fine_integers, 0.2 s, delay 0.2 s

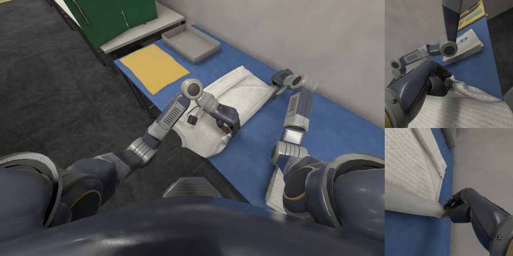R 663 -488 65, 34 -47 -82, 90 41 14, 0, tips 18 56 117, 23 61 127, 4 47 122, -13 49 122, -27 51 110. L 331 -150 123, -17 -26 -95, 29 91 -30, 0, tips 17 -51 119, 23 -62 127, 4 -54 124, -13 -51 122, -28 -53 110. Base. Head 0 62. Camera 98 -2 601, 47 0 -88, 0 -100 0
66252,-48833,6500,14271,21113,-2773,0,1839,5592,11740,2289,6084,12682,447,4676,12155,-1284,4898,12158,-2703,5083,10965,33055,-14974,12278,-4722,-29433,4287,0,1714,-5096,11892,2294,-6212,12662,362,-5437,12416,-1296,-5148,12193,-2807,-5326,10952,0,0,0,14,10821

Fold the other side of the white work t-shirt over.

67445,-47854,6897,14281,20815,-3267,0,2100,7826,10130,1893,3138,11289,488,4290,11933,-1284,4891,12158,-2710,5123,10965,36338,-12082,13518,-4569,-28891,5439,0,2063,-7733,10171,1931,-3259,11327,450,-4514,11974,-1295,-5220,12188,-2799,-5322,10953,1,2,0,14,10801
